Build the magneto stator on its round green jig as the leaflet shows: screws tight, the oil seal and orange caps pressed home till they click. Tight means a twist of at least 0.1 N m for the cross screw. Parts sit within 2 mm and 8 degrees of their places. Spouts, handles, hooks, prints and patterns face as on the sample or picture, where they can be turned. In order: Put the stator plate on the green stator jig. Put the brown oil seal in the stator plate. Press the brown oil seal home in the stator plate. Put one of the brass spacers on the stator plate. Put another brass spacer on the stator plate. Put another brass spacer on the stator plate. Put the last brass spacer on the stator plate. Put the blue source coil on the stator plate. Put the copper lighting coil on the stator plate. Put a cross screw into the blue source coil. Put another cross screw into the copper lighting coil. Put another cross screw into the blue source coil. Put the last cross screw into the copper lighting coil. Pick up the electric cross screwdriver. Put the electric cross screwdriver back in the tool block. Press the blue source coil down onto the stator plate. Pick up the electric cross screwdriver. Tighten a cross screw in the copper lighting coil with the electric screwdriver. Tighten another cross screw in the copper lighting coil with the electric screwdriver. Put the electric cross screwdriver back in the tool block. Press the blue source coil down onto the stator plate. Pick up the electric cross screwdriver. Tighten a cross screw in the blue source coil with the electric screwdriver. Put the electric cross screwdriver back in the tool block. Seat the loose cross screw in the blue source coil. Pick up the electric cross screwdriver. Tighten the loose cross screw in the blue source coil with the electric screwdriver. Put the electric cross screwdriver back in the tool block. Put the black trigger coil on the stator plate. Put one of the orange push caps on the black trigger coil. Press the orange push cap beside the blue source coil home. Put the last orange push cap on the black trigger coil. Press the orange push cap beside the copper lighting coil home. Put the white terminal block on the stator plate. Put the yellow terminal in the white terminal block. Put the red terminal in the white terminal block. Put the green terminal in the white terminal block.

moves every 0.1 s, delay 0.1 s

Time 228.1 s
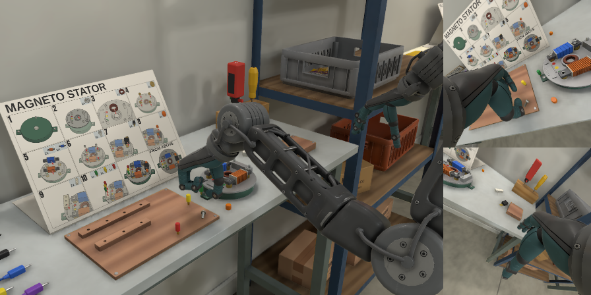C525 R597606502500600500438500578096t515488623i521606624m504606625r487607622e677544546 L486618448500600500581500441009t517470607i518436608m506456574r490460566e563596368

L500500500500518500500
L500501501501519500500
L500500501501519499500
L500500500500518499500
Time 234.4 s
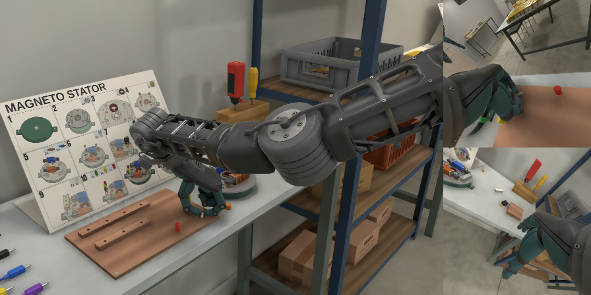C525 R597606502500600500438500578096t515488623i521606624m504606625r487607622e677544546 L487632450501600501400501509002t517467606i518443607m506456573r490460565e526567398

hold
hold
hold
hold
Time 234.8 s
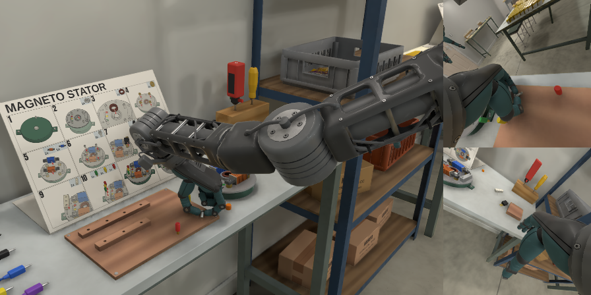C525 R597606502500600500438500578096t515488623i521606624m504606625r487607622e677544546 L487632450501600501400501509001t517466607i519444608m506456571r490460564e526567398

hold
hold
Lr500500499
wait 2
L500494500
L500488500
L500486500t500498499i500502499
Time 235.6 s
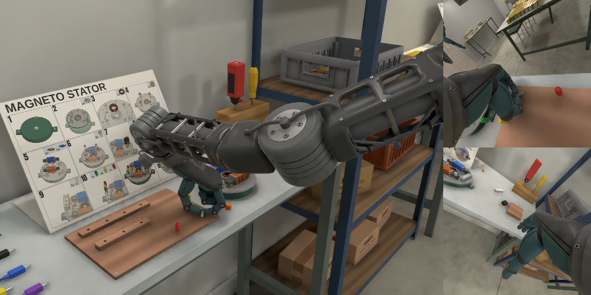C525 R597606502500600500438500578096t515488623i521606624m504606625r487607622e677544546 L487629450501600501400500509001t517466607i519444608m506456571r490460563e526566397

L500488500e497494494
L500492500
Lt501499499
hold
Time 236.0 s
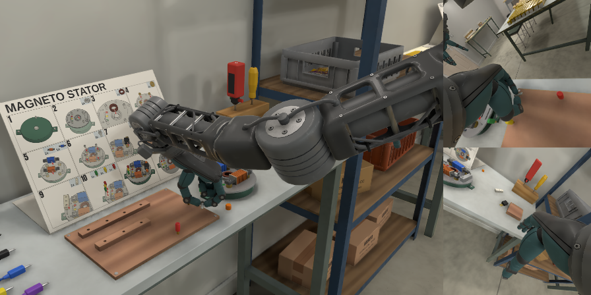C525 R597606502500600500438500578096t515488623i521606624m504606625r487607622e677544546 L487626450501600501400500509001t517466606i519444608m506456571r490460563e525565396

hold
L500489500
L500477500t500499500i500501500e495490491
L500470500501498501500
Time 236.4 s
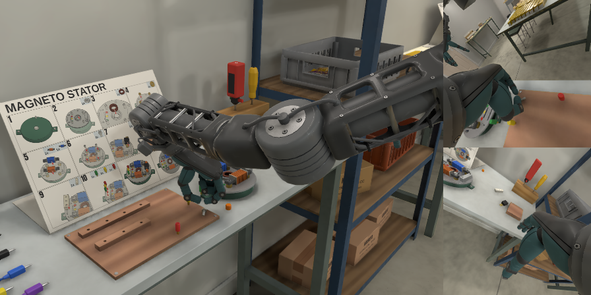C525 R597606502500600500438500578096t515488623i521606624m504606625r487607622e677544546 L487621450501600501400500509000t518465606i519445607m506456571r490460563e524563394

L500471501501495501500t500495501i501504501m500500503r500500503
L502480502503490501500
L504490504505485501500t500496500i500503500
L504496504506483502500t500496500
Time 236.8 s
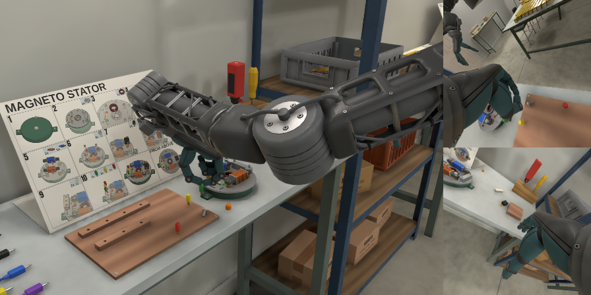C525 R597606502500600500438500578096t515488623i521606624m504606625r487607622e677544546 L488612451498600505400498495000t518461607i519448608m506456574r490460566e523561387

L504498503506483502500t500499499i500502499
L502499502504490501500m500500499r500500499
Lm500500498r500500498
Lm500500498
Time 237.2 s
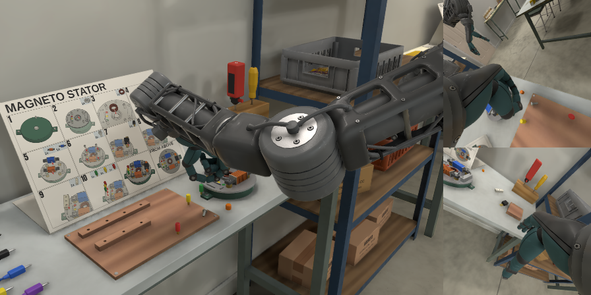C525 R597606502500600500438500578096t515488623i521606624m504606625r487607622e677544546 L489611452495599510402497480000t518461606i519449608m506456573r490460565e524562381

hold
Lm500500499r500500499
L500500500499502500500i500501499
L499498501498507499500t500503500i499496500m500500501r500500501
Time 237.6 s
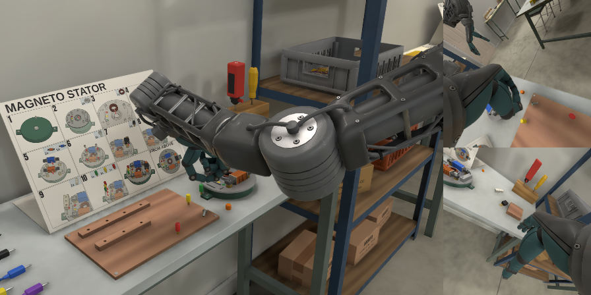C525 R597606502500600500438500578096t515488623i521606624m504606625r487607622e677544546 L489611452495599510402497481000t518461606i519449608m507456572r490460563e524562381

L499498501497512499500t500507501i499490500m500500502r500500502
L499499501496515499500t500509500i499487500r500500502e494492519
L499500501495516498500t500507500
L498500501495517498500i499495500m500500501r500500501e494488522
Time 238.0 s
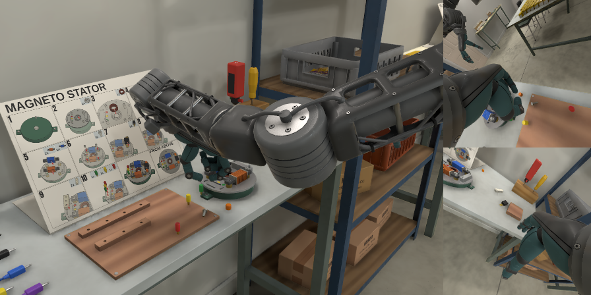C525 R597606502500600500438500578096t515488623i521606624m504606625r487607622e677544546 L488611452499600505400499501008t518469606i518437608m507456574r490460565e522560389

L499505502496515499500
L499514500498509500500e497493511
L501523499e498498507
L500526499499500500500e501502506
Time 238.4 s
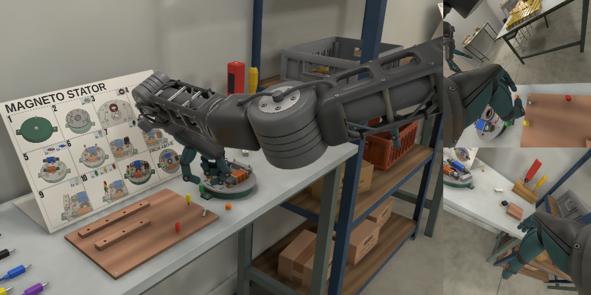C525 R597606502500600500438500578096t515488623i521606624m504606625r487607622e677544546 L488617453500600502401500516010t518471606i517435608m507456574r490460566e521557395

L500526500
L500524500
L500519500
L500510500
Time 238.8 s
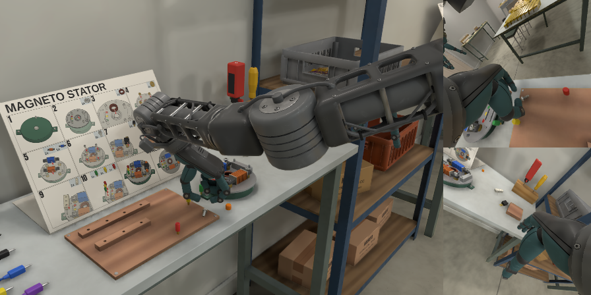C525 R597606502500600500438500578096t515488623i521606624m504606625r487607622e677544546 L488627453501600501401500516010t518471606i517435608m507456574r490460566e522560398

hold
hold
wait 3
L500505498
L500510497
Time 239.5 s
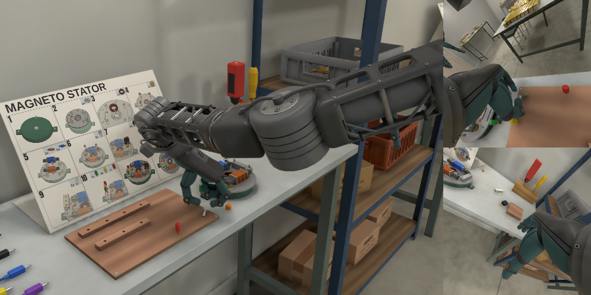C525 R597606502500600500438500578096t515488623i521606624m504606625r487607622e677544546 L488627453500600501401500516010t518471606i517435608m507456574r490460566e523560398

L500512498
L500509500501501500500
L500505500
L500502500500500500500
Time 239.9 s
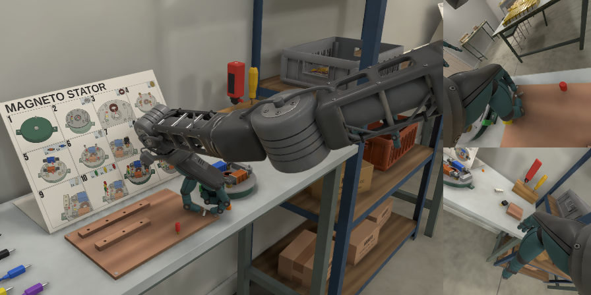C525 R597606502500600500438500578096t515488623i521606624m504606625r487607622e677544546 L488632452501600502401500516010t518471606i518435608m507456574r490460566e523561399

hold
hold
Lt500495500i501505500
hold
hold
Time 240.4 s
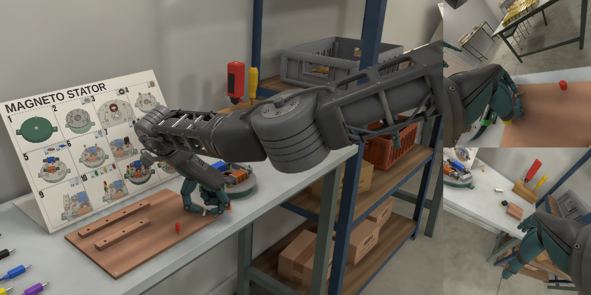C525 R597606502500600500438500578096t515488623i521606624m504606625r487607622e677544546 L488632452501600501401500516006t517468606i518438607m507456574r490460566e523561399

Li500504501
Lt500499500i500504501
Lt500499500i500504501
Li499500500
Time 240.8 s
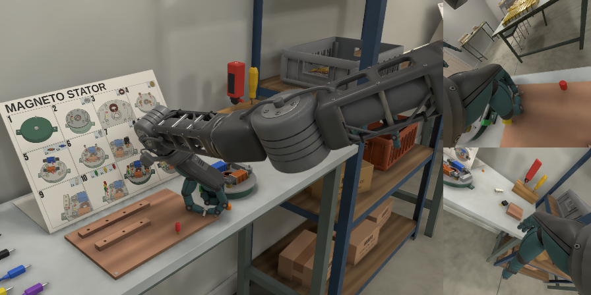C525 R597606502500600500438500578096t515488623i521606624m504606625r487607622e677544546 L488632452501600501401500516001t517466607i518442608m507456574r490460566e523561399

Lt500501499i500500499m500500499r500500499
Lm500500498r500500498
Lt500500499i500502500
L500500500m500500498
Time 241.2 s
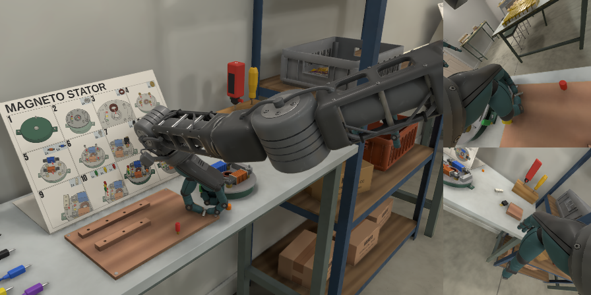C525 R597606502500600500438500578096t515488623i521606624m504606625r487607622e677544546 L488632452501600501401500516002t517466606i518442607m507456573r490460565e523561399

Lr500500499
hold
hold
hold
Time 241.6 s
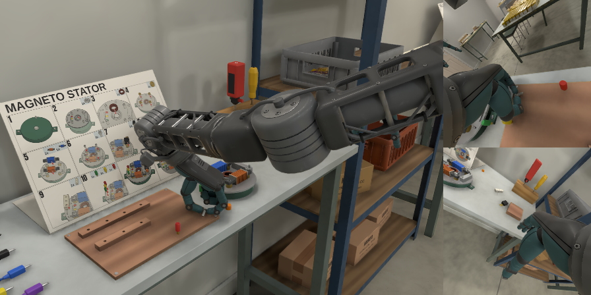C525 R597606502500600500438500578096t515488623i521606624m504606625r487607622e677544546 L488632452501600501401500516001t517466606i518443607m507456572r490460564e523561399

hold
hold
hold
L500494500
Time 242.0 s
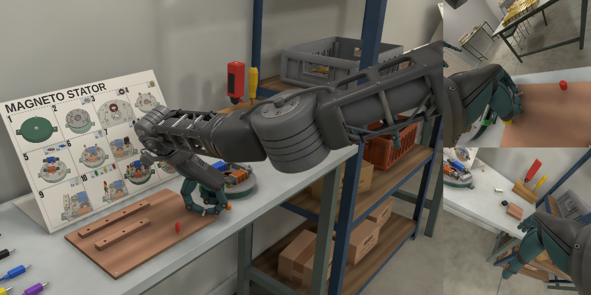C525 R597606502500600500438500578096t515488623i521606624m504606625r487607622e677544546 L488632452501600501401500516001t517466606i518443608m507456572r490460564e523561399

L500488500
L500486500t500499500
L500488500
L500492500
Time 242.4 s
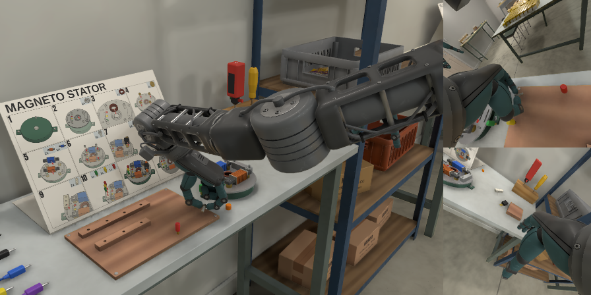C525 R597606502500600500438500578096t515488623i521606624m504606625r487607622e677544546 L488627452500600502401500516001t517466606i518443608m507456572r490460564e522560397

Li500502499
hold
hold
L501495502499494500500
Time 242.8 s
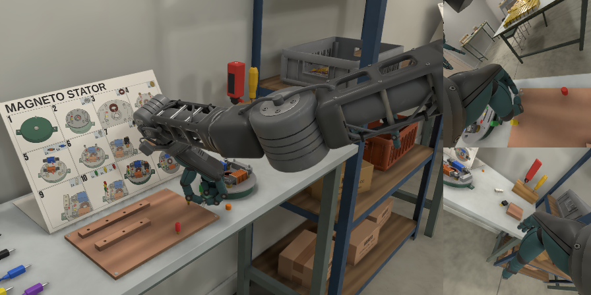C525 R597606502500600500438500578096t515488623i521606624m504606625r487607622e677544546 L488626452500600501401500516001t517466606i519444608m507456571r490460564e522560397

L502489503499487500500
L502485503498483500500
L502484504498482500500
L502485505498481499500
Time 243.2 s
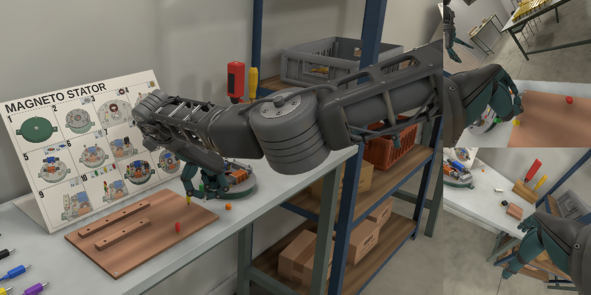C525 R597606502500600500438500578096t515488623i521606624m504606625r487607622e677544546 L489621453500600499400500497001t517466606i519444608m507456571r490460564e522559392

L503486505498481499500
L503487504500481500500
L503490504501482501500
L502494503501482502500e500495479
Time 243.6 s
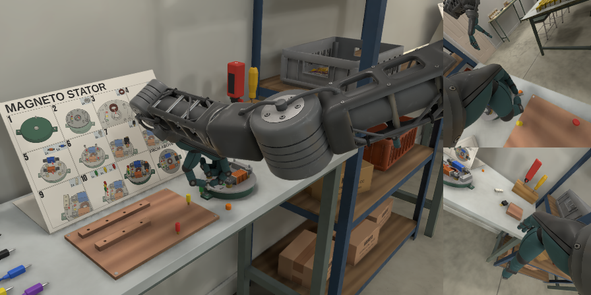C525 R597606502500600500438500578096t515488623i521606624m504606625r487607622e677544546 L490615455501600498405501470001t517466606i519444608m507456571r490460564e522558385

L503495504502482502500
L503496504503481502500
L503497504503481502500
L503498504503482502500
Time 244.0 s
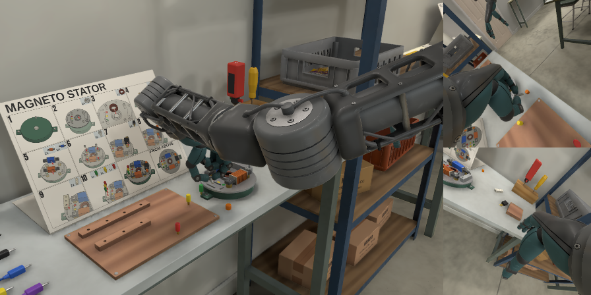C525 R597606502500600500438500578096t515488623i521606624m504606625r487607622e677544546 L491613457499600500417499445001t517466606i519444608m507456571r490460564e522556375

L503498504503482503500
L503499503503482503500
L503499503503482503500
L503499504503482504500
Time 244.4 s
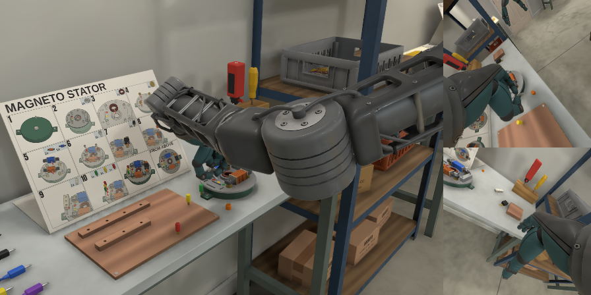C525 R597606502500600500438500578096t515488623i521606624m504606625r487607622e677544546 L492612459494600503434498425001t517466606i519444608m507456571r490460564e524554366

L503499504502482505500
L503499504502482505500
L503499504503482506500
L503500504503483506500
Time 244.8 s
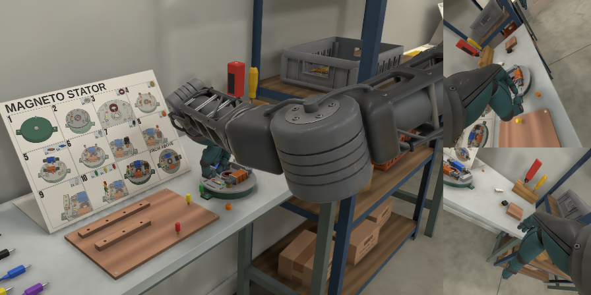C525 R597606502500600500438500578096t515488623i521606624m504606625r487607622e677544546 L493611460486599504457497410001t517466606i519444608m507456571r490460564e525549358

L503500505502483507500
L503500505501483507500
L504500505501483508500
L504500505501483509500
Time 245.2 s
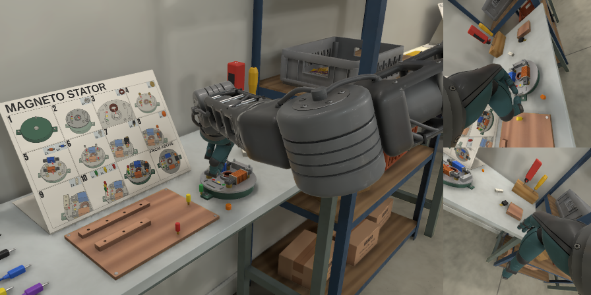C525 R597606502500600500438500578096t515488623i521606624m504606625r487607622e677544546 L494611462475597501481496402001t517466606i519444608m507456571r490460564e526545355

L504501506501484509500
L504501506501484509500
L503501506501484510500
L503501506500484511500e501516509
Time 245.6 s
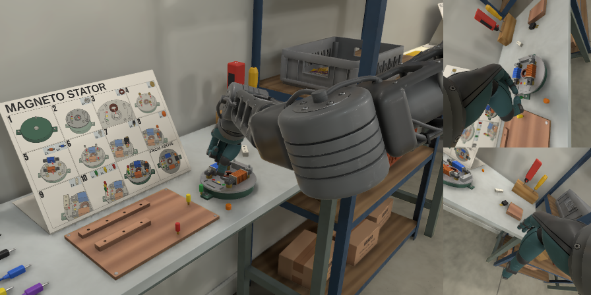C525 R597606502500600500438500578096t515488623i521606624m504606625r487607622e677544546 L495611464463593495505497400001t517466606i519444608m507456571r490460564e526549356

L503501506500484511500e501519512
L502500507500484511500e502522515
L502501506500484511500
L503502507499484511500
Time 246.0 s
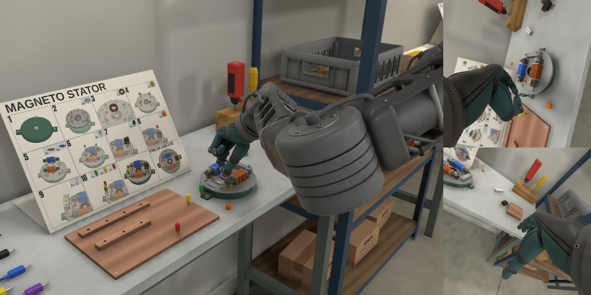C525 R597606502500600500438500578096t515488623i521606624m504606625r487607622e677544546 L496612466452586485529499404001t517466606i519444608m507456571r490460564e527558362

L503503507499484510500
L503503507498485510500
L503504507497485511500
L504506507495485511500
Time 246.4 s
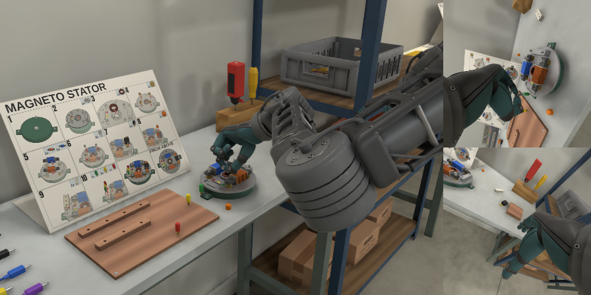C525 R597606502500600500438500578096t515488623i521606624m504606625r487607622e677544546 L497613468445578471550503414001t517466606i519444608m507456571r490460564e530570373

L505509508494486510500
L504511507495488508500
L503512505496491507500
L502509502497495504500
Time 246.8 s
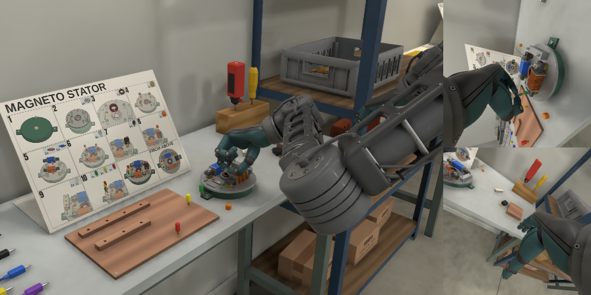C525 R597606502500600500438500578096t515488623i521606624m504606625r487607622e677544546 L498617471443568454566505425001t517466606i519444608m507456571r490460564e534578385

hold
hold
hold
hold
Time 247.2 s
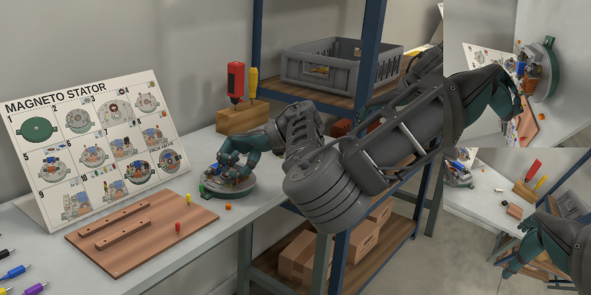C525 R597606502500600500438500578096t515488623i521606624m504606625r487607622e677544546 L499618471442566452568505427001t517466606i519444608m507456571r490460564e535579386

hold
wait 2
L500502500500500501500
L500503500
L500504500
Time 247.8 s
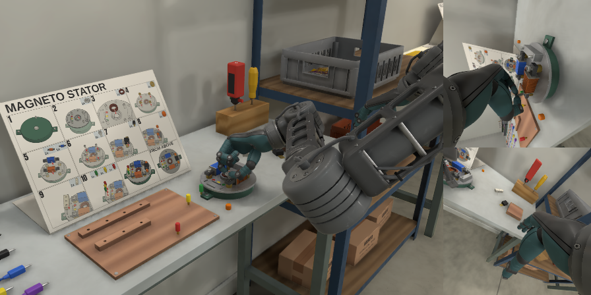C525 R597606502500600500438500578096t515488623i521606624m504606625r487607622e677544546 L499619471442565452568506427001t517466606i519444608m507456571r490460564e535579386

L499503501499500501500
L500502501495500506500
L502500502492500510500
L503501502490500512500
